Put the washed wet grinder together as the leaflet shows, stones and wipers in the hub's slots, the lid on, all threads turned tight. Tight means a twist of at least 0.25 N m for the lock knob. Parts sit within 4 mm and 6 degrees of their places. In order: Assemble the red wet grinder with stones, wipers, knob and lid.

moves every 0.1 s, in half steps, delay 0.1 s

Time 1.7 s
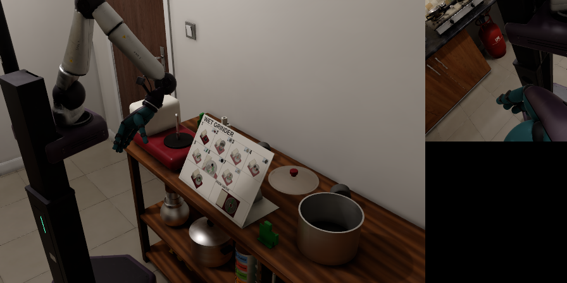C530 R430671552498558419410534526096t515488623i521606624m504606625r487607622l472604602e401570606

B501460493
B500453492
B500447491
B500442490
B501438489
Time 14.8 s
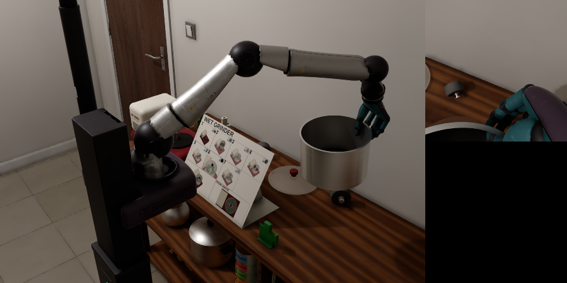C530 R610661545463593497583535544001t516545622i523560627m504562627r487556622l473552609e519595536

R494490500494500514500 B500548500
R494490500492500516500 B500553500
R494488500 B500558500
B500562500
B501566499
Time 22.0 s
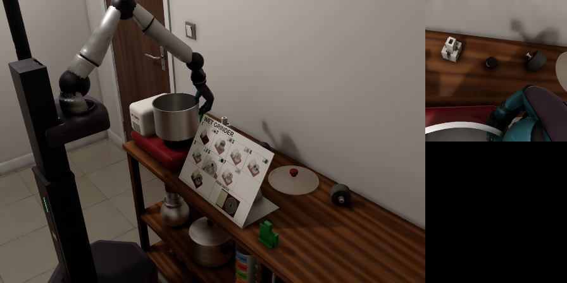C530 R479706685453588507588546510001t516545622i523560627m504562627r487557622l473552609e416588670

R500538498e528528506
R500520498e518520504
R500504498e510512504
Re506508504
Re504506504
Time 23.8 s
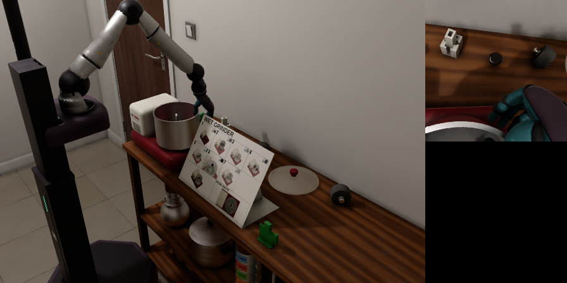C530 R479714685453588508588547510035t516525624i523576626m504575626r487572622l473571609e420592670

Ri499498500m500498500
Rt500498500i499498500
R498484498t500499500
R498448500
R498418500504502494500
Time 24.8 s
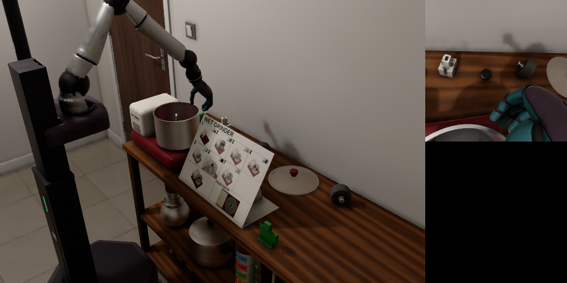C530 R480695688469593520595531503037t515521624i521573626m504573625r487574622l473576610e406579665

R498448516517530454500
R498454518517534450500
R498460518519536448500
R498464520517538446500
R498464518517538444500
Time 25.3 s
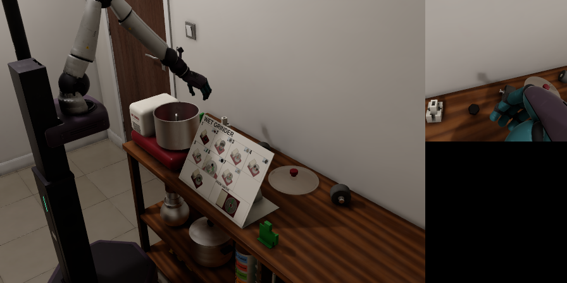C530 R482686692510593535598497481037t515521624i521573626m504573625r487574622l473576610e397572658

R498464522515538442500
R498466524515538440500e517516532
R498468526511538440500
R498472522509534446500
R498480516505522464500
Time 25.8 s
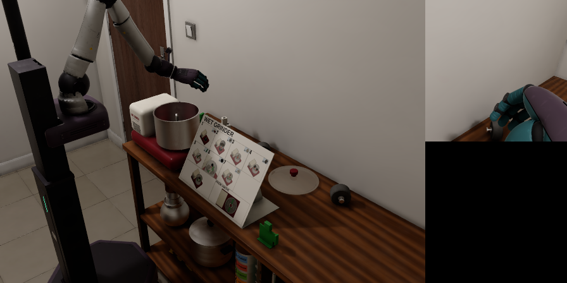C530 R484679697556576534580462454037t515521624i521573626m504573625r487574622l473576610e399575664

hold
R500496500
hold
hold
hold
hold
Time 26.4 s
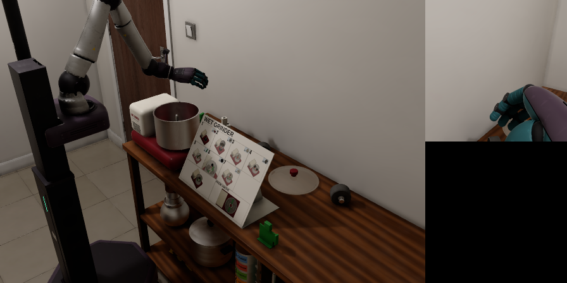C530 R484677698563571532575456450037t515521624i521573626m504573625r487574622l473576610e401577667

hold
R500500494
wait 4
Rt500499500i500501500
Rt500494501i500508501m500504500r500496499
Rt500483502i501518502m500514502r501480489l502489498
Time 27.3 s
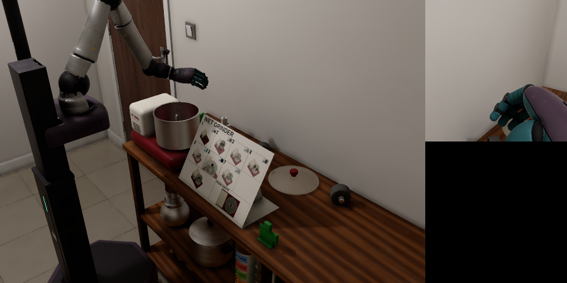C530 R484678698563571532575456450041t515519625i521576626m504574626r487573621l473576610e401577667

Rt500474500i502527500m501524501r502467468l505470484
Rt500475497i502523497m502526499r502474456l506466466
Rm502518498r502488464l504479456
Rr501498482l501493472
hold
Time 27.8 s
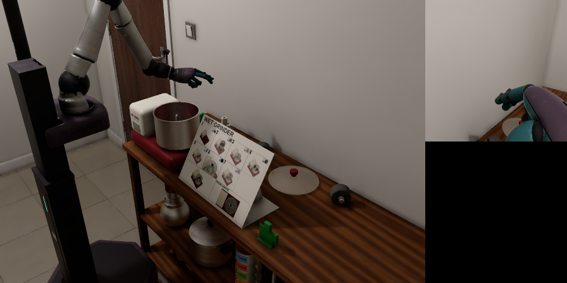C530 R484678698563571532575456450096t515489623i523605624m506605625r490539572l479538565e401577667

Rm500501500r500500495l500501495
Rr500501495
Rr500500498l501500498
R500500500t500506502i500496501m500497500r500501499l500500499
R508522518510510506500t500518502i500484501m500488500
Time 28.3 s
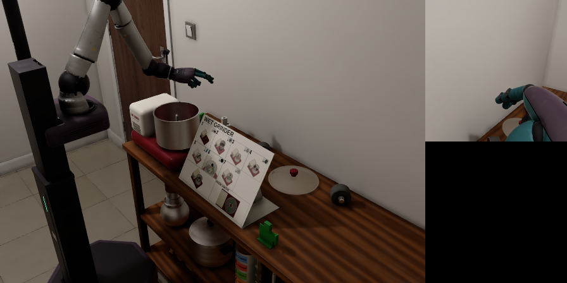C530 R484678698563571532575456450096t515489623i523604624m506605625r490540567l479539560e401577667

R517550544522524514500t500516501
R525572566530534522500t500511500i500489500m500488500
R529582576532540525500t500510500i501488500m500488500
R529586576530542528500t500513500i500488500m500488500
R527588574526542528500t500512500i500488500m500488500
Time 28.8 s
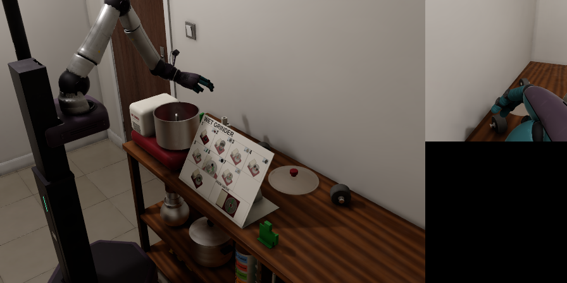C530 R489691711560573532566477428055t515512625i524581625m506585625r490540566l478539559e410587677

R527588572522542530500t500508500i500495500m500489500
R527590574519542532500t500502500i500496500m500495500
R527592570511542534500
R525596564501542534500t501508498i500494499m500496499r500500498l501500499
R517574544496530528500t500502500i500499500m500498500r500499500l501500500
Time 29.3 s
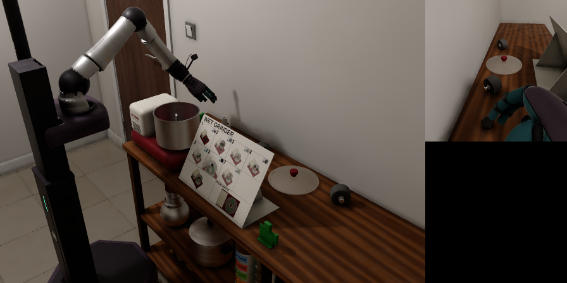C530 R495711726552583522542498409038t515521624i524572625m506575625r490541566l479539559e422608686

R508544522t500499500i500501500
Rr500500501l500500501
hold
R500498498500500500500
hold
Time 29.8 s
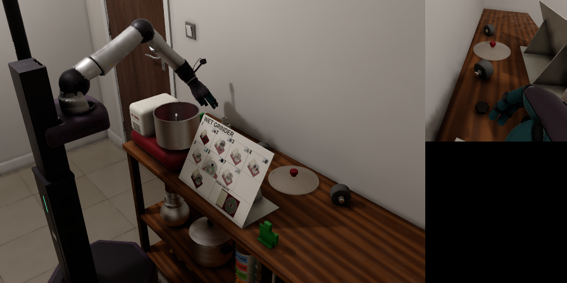C530 R496717728547587518536500407038t515520624i524573625m506574625r490540566l479539560e425615688

hold
R516526506
R530554512
R540576513
R542578513
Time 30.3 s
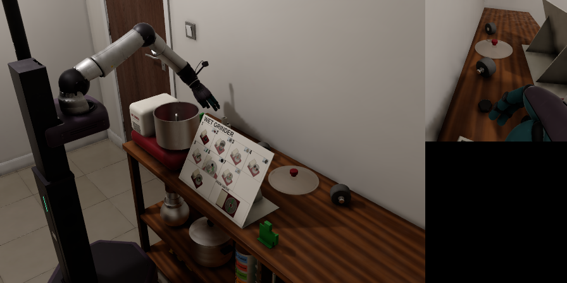C530 R500724730547587517536500407038t515520624i524573625m506574625r490540566l479539560e427624690

R540576513
R538572513
R534566511
R530556510
R518536504
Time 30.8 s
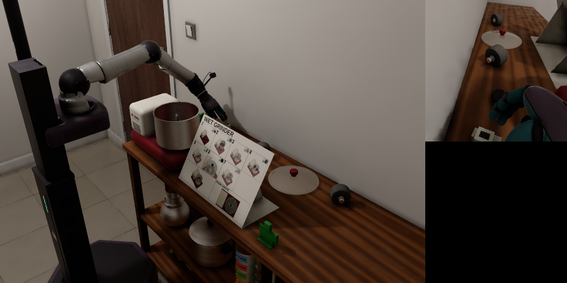C530 R508739734547587517536499407038t515520624i524573625m506574625r490540566l479539560e430642693

hold
R502502498
hold
hold
Rt500506500i500495500m500494500
Rt500512500i500489500m500488500
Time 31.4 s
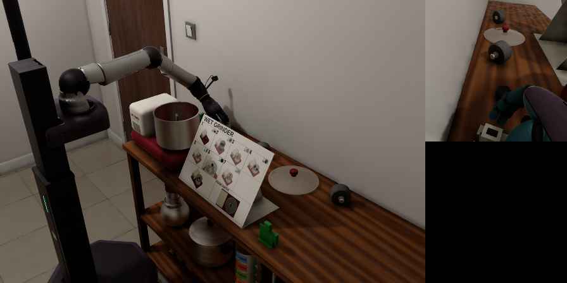C530 R509741734547587518536500407036t515521624i524572625m506572626r490540566l479539560e430646694

Rt500509500i500491500m500491500
Rt501510498i500496499m500495498r500500499l500500499
Rt502522492i499490496m500490495r500500497l500500497
Rt503531487i498485495m499485493
R500496498t503531486i497483494m499484493r500500497l501501497
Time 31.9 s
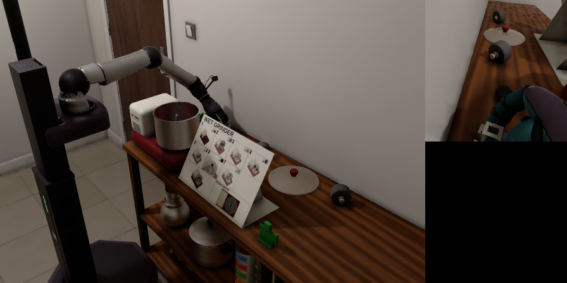C530 R509741734547587518536500407013t515534623i524563624m506562624r490540564l479539557e430646694

R500482498r500500497
R500464498t504529487r500500497l501501498
R500446498t503526489i499486495m500487494r500500497l500500498
R500432498t503523490i499487496m500488495r500500497l500500498
R498424498t502521492i499489497m500490496l500500498
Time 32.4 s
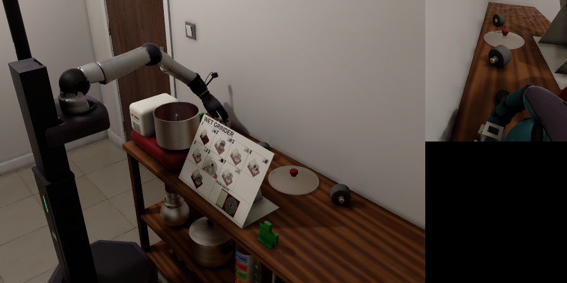C530 R509734734547587518536500407013t515534623i523562625m507562624r491540560l479540554e430640693

R498422498t502519493i499490497m499491496r500501498l500501498
R498442498t501517494i499491497m499491496
R500468498t501515495i499492497m499492497r499501498l500501499
R500488498t501514495m500493497r499501499l500501499
Ri499493498
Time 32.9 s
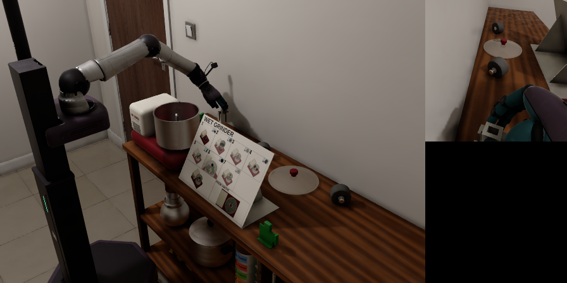C530 R509724734547587518536500407014t515533624i524562625m506562625r490541557l478542551e430632691

Rr500502499
Rt501517495i499492498m499492497
R490480488500492500500t502518494i499491497m499491496
R474452472500474500500t502519494i499490497m499490497
R459422455500458500500t502517494
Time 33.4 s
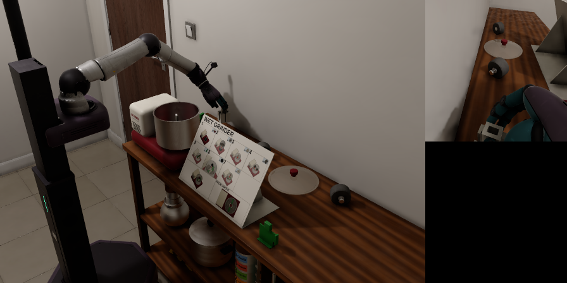C530 R508721733546587520540499408014t515533624i524562625m506562625r490543556l478542551e430626689

R447402441500448500500e467336429
R441394435500442500500t501515495i498492498m500492497e453336419
R439392433500440500500t501514496i498493498m500493497
R437394433500440500500t501513496
R439396433498440502500t501512496i499494498m500494497
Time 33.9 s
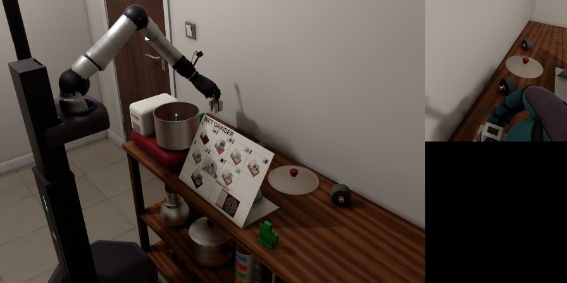C530 R496700722535586537573499432014t515533624i523562625m506562625r490543556l478542551e420593672

R439400435498438502500t501511497m500495498
R439408437498438500500
R439418437500438500500i500495498
R439432437500438500500
R441448439500440500500t501511497
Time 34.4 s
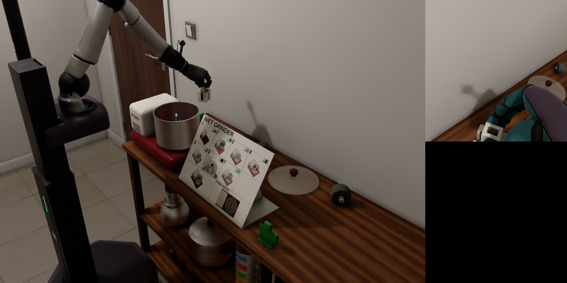C530 R485683710518587547594498466014t515532624i524562625m507562625r490543556l478542551e407576655

R445468443500446500500
R451482449500452502500
R457488455500454502500
R459492457500454500500t501512496m499494497
R459494457502454498500
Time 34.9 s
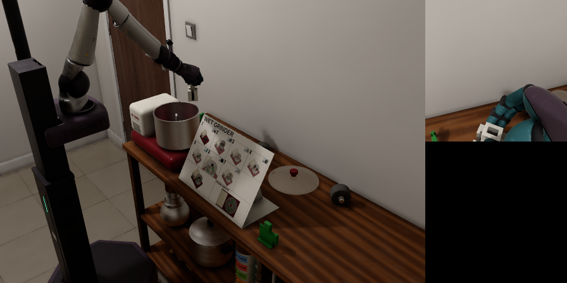C530 R472678699498587549600499507014t515532624i524562625m506562625r490543556l478542551e401571628

R455498453502452498500
R451502449504446500500t501514495i499493498m500493497
R447508445502442500500t501515495
R447512445504442498500t502516495i499492498m500492497
R451520451504448498500
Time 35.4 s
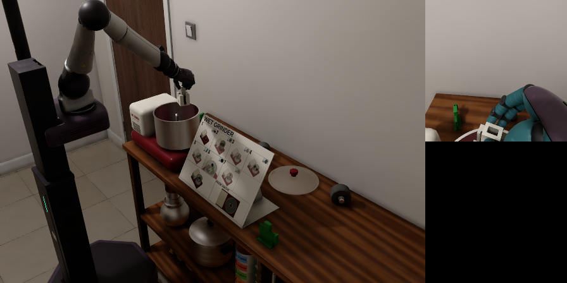C530 R461679688480587545590498544014t515533624i524562625m506562625r490543556l478542551e403581598

R457530459502456500500
R470530470502468500500t501515495
R482520484
R492508494500492500500t501514496i498493498m499493497
Rt501513496i498494498
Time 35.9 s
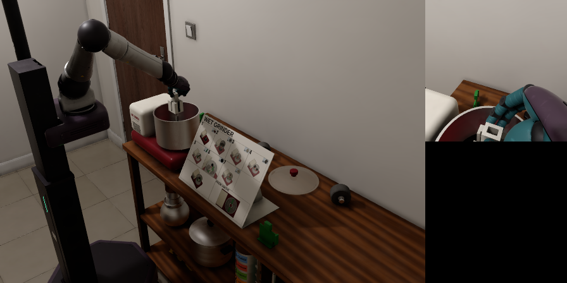C530 R455684682471587541578497562014t515533624i524562625m506562625r490543556l478542551e404591586

Rm500494497
hold
R498500500
hold
hold
R496500502
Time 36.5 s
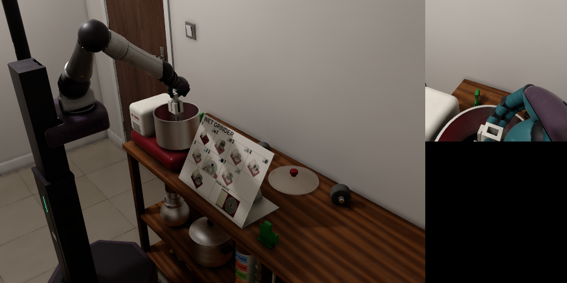C530 R455684682471587540578497562014t515533624i523562625m507562625r490543556l478542551e405591586

hold
hold
hold
R502506500502500502500
R504514500502498502500
R504522500502498502500
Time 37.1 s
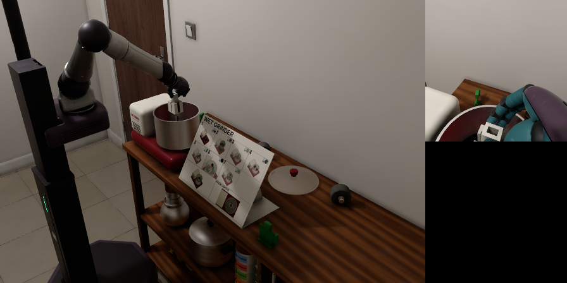C530 R455685682470586541578498562014t515533624i523562625m507562625r490543556l478542551e406592586

R502528500
R500538500
R498548500
R498562500
R498574500
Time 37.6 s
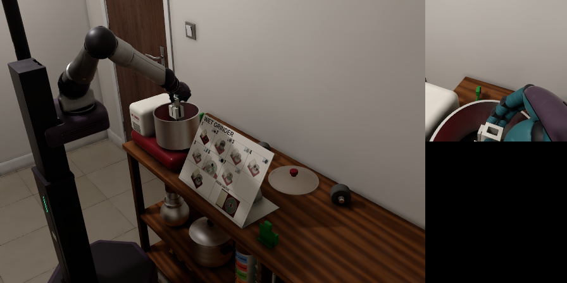C530 R456693682469586541577498563014t515533624i523562625m507562625r490543556l478542551e412598584

R498580500
R498578500
R498566500
R498550500
R498530500
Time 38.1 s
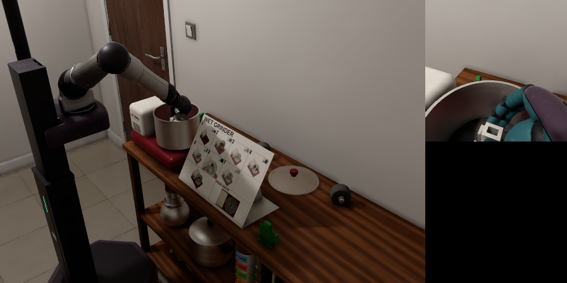C530 R456708682469586541577498563014t515532624i523562625m507562625r490543556l478542551e420610582

hold
Rt501514496i500493498
hold
hold
Rt501507498i499497499m499497499
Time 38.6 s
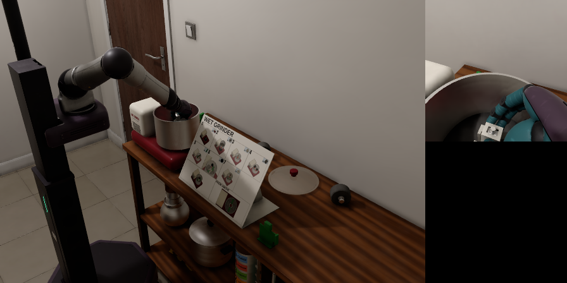C530 R456711682469586541578498563014t516532624i524562625m506562625r490543556l478542551e421612582

Rt500500499i499500500m500499500
Rt500498500i499502500m500502500
Rt500496500i500504500m500504500
Rt500492500i500509500m500509500r500499502l500499501
Rt500492500i500507500r500498504l500500503
Rt500495500i500504500r500499503l500499503
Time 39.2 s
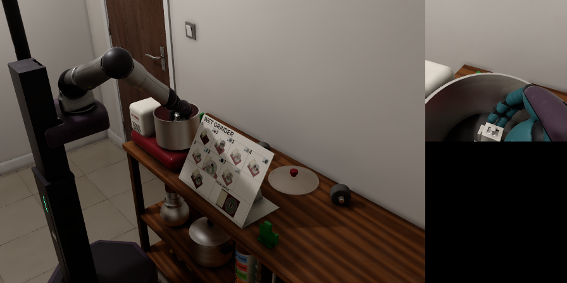C530 R456711682469586541578498563028t515525624i523569625m506569625r490542557l478541552e421612582

Rr500499506l501498506
R498480500
R498446500502502500500r500499505l500500503
R504420502506508494500r500500502l500500502
R510412508512518486500r500500502
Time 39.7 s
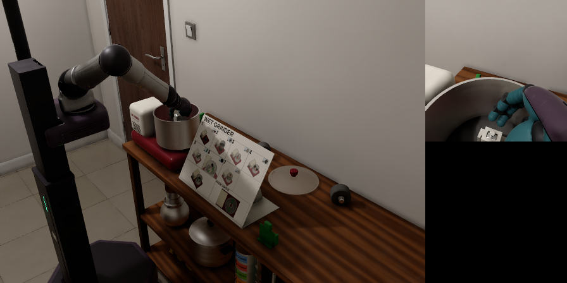C530 R456704683471586542578496562034t515522624i523571625m507571625r490540565l478540559e418607582

R516416512518526478500r500500501
R522422514520530474500
R526426514522534470500
R528430518525538468500
R530434520527542464500
